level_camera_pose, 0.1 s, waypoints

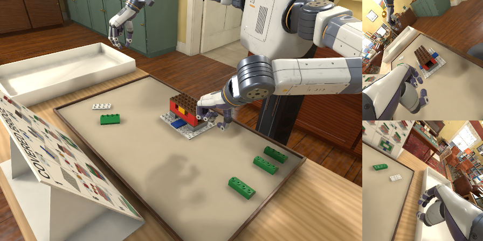R -223 338 977, 0 100 1, -86 0 -50, 17, tips 15 30 124, 24 63 125, 7 63 125, -10 40 66, -21 39 60. L 105 412 546, -1 100 0, 59 1 -81, 6, tips 17 -32 107, 18 -62 108, 6 -44 74, -10 -40 66, -21 -39 60. Base. Camera 519, 2 59 81, 100 -3 0
R444584494500600501414500450017t500500500i500500500m500500500r500500500l500500500 L526603387499600500559501419006t500500500i500500500m500500500r500500500l500500500 B500500500

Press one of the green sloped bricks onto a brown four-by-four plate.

R444585494500600501413500451018r500500499l499501499 L534608372500600500507500400006
